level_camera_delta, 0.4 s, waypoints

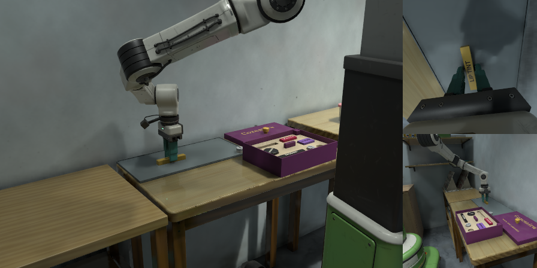R -120 506 1286, 0 100 0, -51 0 86, 27. Base. Camera 535, -1 31 95, 100 2 0

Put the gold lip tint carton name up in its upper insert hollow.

R500499500500500500488 B500500500
